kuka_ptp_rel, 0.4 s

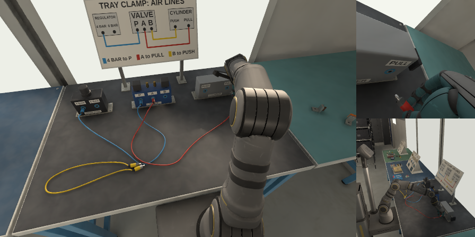R joints 17 23 -5 89 -30 43 53, 525 -233 59, -5 0 -100, 54 -84 -2, 6, tips 13 28 104, 17 49 105, 3 46 105. Torso joints 436. Base. Head -12 49. Camera 16 142 555, 64 -14 -75, -21 -98 0

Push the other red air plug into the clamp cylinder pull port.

GRIP(0.0)
SET_thumb({thumb_x 0.3, thumb_y -4.2, thumb_z 1.9})
SET_index({index_x 0.4, index_y 1.7, index_z 1.3})
SET_middle({middle_x 0.3, middle_y 0.5, middle_z 1.2})
